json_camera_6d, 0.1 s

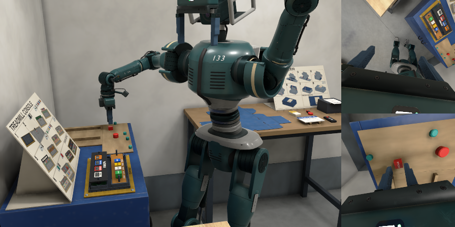R -297 35 1658, 2 95 30, 31 28 -91, 29. L 74 -207 955, 2 96 30, -72 -19 67, 110. Base. Camera 1472, -2 -96 -30
{"right": {"position": [-0.297, 0.035, 1.658], "rotation": [0.951, -0.107, 0.291, 0.310, 0.278, -0.909], "gripper": 0.029}, "left": {"position": [0.074, -0.207, 0.955], "rotation": [-0.696, 0.223, -0.683, -0.718, -0.194, 0.668], "gripper": 0.110}, "base": [0.000, 0.000, 0.000]}

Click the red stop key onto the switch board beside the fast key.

{"right": {"position": [-0.296, 0.055, 1.664], "rotation": [0.951, -0.108, 0.290, 0.309, 0.278, -0.909], "gripper": 0.029}, "left": {"position": [0.074, -0.207, 0.955], "rotation": [-0.696, 0.224, -0.683, -0.718, -0.194, 0.668], "gripper": 0.110}, "base": [0.000, 0.000, 0.000]}
